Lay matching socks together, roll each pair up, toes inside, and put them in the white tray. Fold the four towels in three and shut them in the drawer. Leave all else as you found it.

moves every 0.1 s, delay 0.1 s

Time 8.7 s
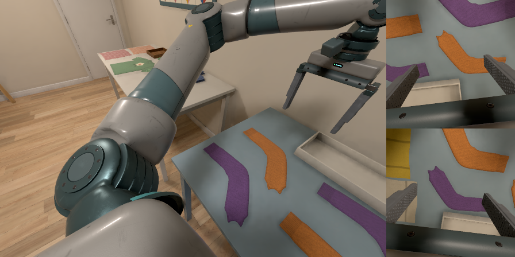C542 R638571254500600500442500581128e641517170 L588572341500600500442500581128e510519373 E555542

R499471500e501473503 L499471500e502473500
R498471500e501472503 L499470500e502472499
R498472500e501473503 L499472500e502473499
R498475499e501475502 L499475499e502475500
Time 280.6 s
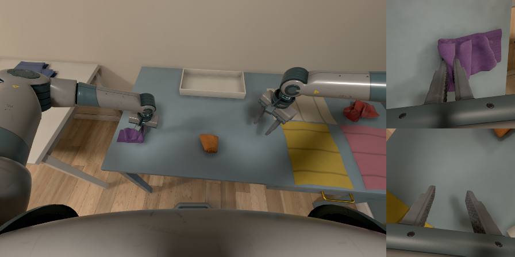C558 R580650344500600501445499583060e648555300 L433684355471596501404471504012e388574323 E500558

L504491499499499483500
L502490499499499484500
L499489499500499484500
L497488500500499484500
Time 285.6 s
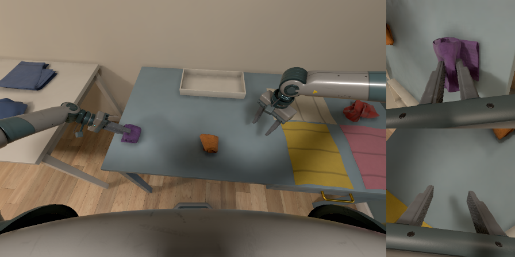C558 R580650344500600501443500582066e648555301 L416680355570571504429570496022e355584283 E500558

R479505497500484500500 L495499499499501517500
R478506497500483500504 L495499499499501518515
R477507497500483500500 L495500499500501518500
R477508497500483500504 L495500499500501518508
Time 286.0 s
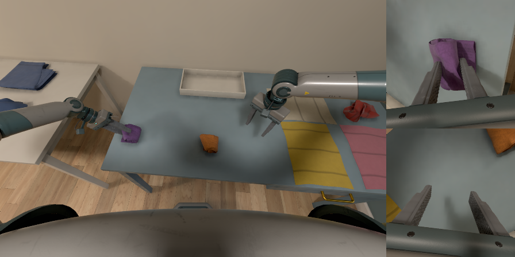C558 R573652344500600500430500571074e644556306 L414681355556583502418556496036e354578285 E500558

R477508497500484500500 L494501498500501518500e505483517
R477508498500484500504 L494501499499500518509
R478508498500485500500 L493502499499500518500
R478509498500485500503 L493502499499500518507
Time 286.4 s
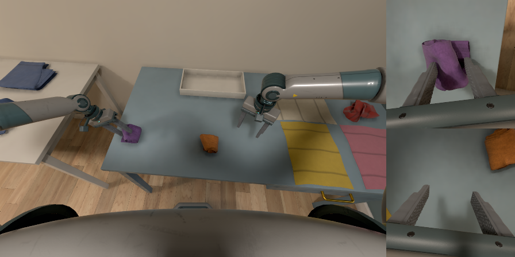C558 R566655343500600500417500556082e639558312 L412681355538592502408538497053e354572290 E500558

R476509498500485500500 L493502499499500518500
R475510498500485500506e478505519 L494500499500500517503
R472512498500485500500e476506520 L495496499500500514500
R469514498500487500505e472509521 L496492499500500511500
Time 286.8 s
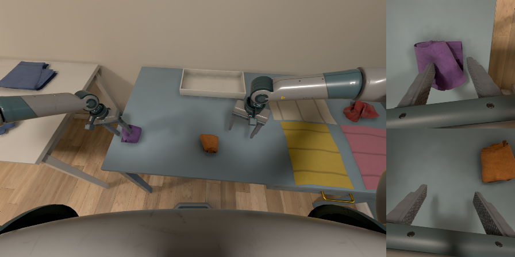C558 R558658343500600500409500541091e633560317 L410682355519598501402519496063e357569295 E500558

R467515497500488501500e470512520 L496488500500500509500
R466516497500489501505 L496486499500500508511
R467517497501489501500 L498487499500500506500
R467518497501490500504 L501489499500501505514
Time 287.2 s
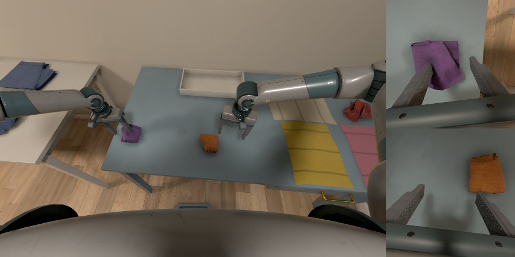C558 R547663342500600500404500527101e623563323 L409679355507600501400507496074e358566297 E500558

R468518497501490500500 L506493498499502504500
R468518498500490500505 L511494499500502503513
R468519498500490500500 L516495499500502502500
R469518498500490500500 L519495499500502502507
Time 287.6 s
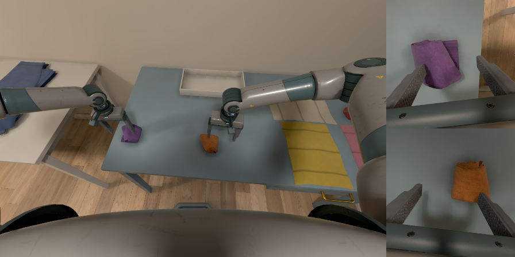C558 R536669342500600500401500515110e613569329 L410677355502600500400502497101e360565299 E500558

R473516498500492501500 L519497499
R480512498500494501500 L516498499
R488507499 L511498499500501501500
R495503499501498500503
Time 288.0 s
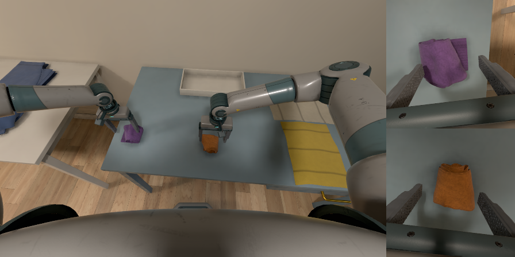C558 R527675341500600499400500505110e604573332 L415676355501600500400501499108e362566302 E500558

hold
hold
hold
hold
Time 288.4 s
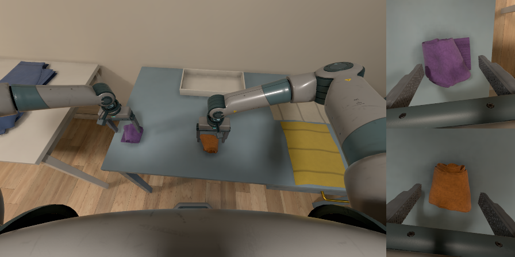C558 R525676341500600500400500503113e602574332 L417676355500600500400500500108e363566303 E500558

hold
hold
hold
R502499499
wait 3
R501503500 L503503500500499500504
R501507501500499500503 L505508501500497500512e507504507
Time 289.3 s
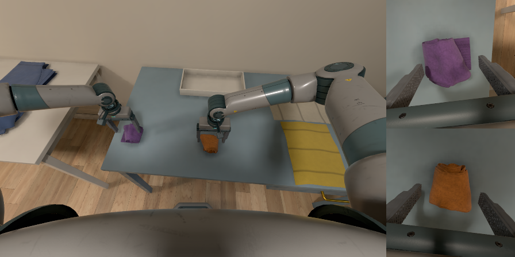C558 R525676341500600500400500503113e602574332 L417676355500600500400500500108e363566303 E500558

R501513502500497500500 L508514502500496500500e511508510
R502517503500496500500 L509518503500494500504e513511511
R501521502500496501500 L507522502500495500500e513514510
R501523501500497501500 L505524500500496500500
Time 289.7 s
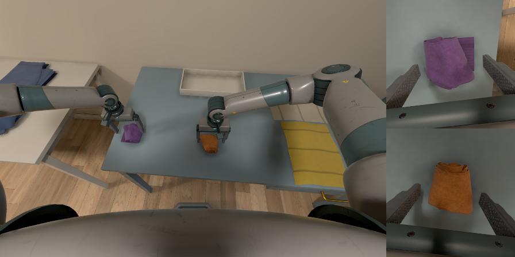C558 R526680342500600500400500501116e602576332 L419680356500600500400500496124e365568306 E500558

R501521499 L502521499
R501516499 L501516499
R501509499
hold
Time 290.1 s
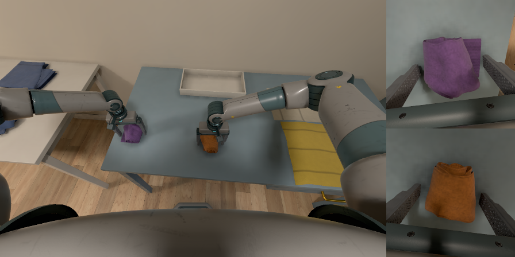C558 R526687342500600500400500498116e600580331 L419687356500600499400500492124e368572307 E500558

L501500499
hold
hold
R501499499500500500491 L501499499500499501490
R501499499500500500482 L502499499500499501480
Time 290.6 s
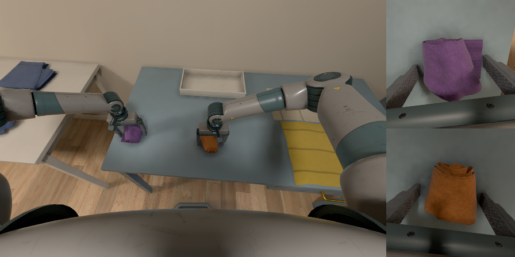C558 R526688342500600500400500498116e600581331 L420688356500600500400500492124e368573307 E500558

R502499499
R502500499500500500491 L503498499501500500490
hold
R502499499500500500490 L503499499500500500490
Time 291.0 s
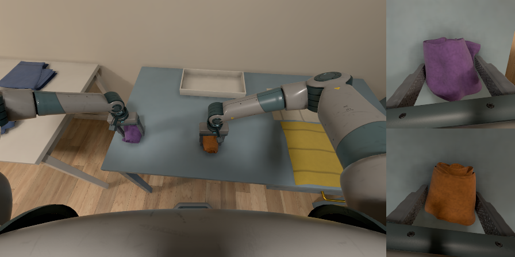C558 R526688342500600500400500498089e600581331 L420688356500600500400500492094e369573308 E500558

R502499499 L502499499500500500500
R503499499500500500492 L503499499500500500490
hold
R502499498500499500490 L503499499500500500490
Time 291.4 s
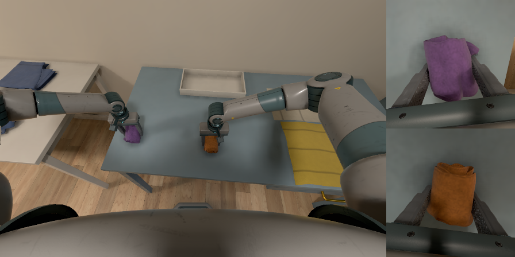C558 R526688343500600500400500498071e601581331 L421688356500600500400500492074e369573308 E500558

R502499498500499500490
R502499499500500500492 L503499499500500500490
hold
R502499499500500500490 L503499499500500501490
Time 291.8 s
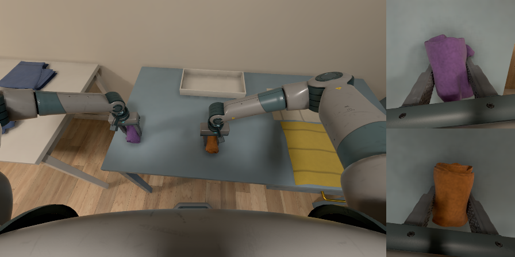C558 R527688342500600500400500497054e601581331 L421688356500600500400500492055e369573308 E500558

L503499499
R502500499500500500492 L503499499500500501490
R502500499 L503499498
R502500499 L503499498
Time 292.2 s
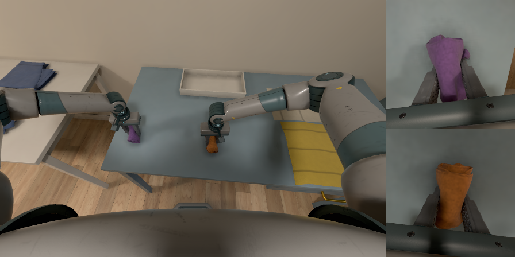C558 R527688342500600500400500498037e601581331 L422688356499600500400499492036e370573309 E500558

hold
hold
L501499499
hold
hold
hold
R501499499
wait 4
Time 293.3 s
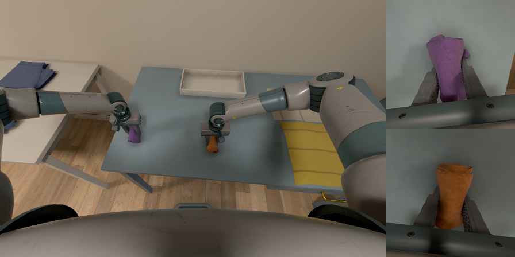C558 R528688342500600499400500498037e602581331 L422688356499600500400499492036e370573309 E500558

hold
R501500499501500500497 L501499499501500500497
L501499499501500500508
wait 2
R501499499500500500495 L501499499500501500496
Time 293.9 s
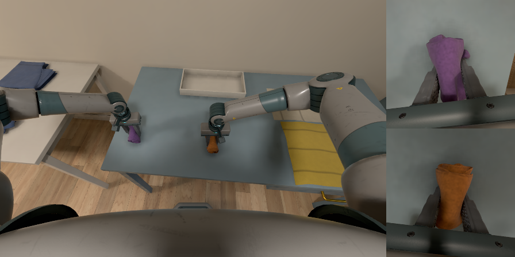C558 R528688342500600500400500498034e602581331 L423688356499600501400499492035e370573309 E500558

hold
hold
hold
R501500499500500500496 L500499499500500500497
